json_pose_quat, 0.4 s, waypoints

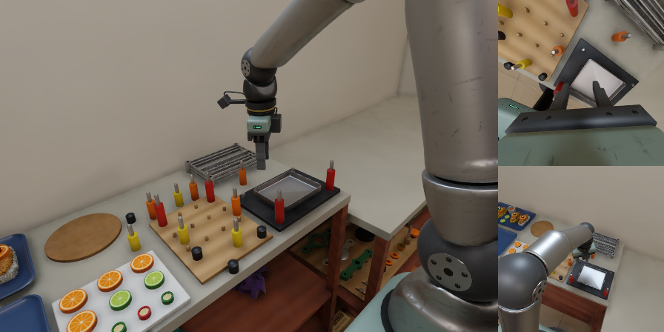R 479 -41 141, 0 0 -100, 62 -78 0, 44. Base. Camera 0 391 471, 69 -55 -47, -65 -76 -5
{"arm": {"position": [0.479, -0.041, 0.141], "rotation": [0.002, 0.944, 0.330, -0.001], "gripper": 0.044}, "base": [0.000, 0.000, 0.000]}

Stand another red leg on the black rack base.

{"arm": {"position": [0.541, 0.089, 0.135], "rotation": [-0.001, 0.921, 0.389, -0.001]}}
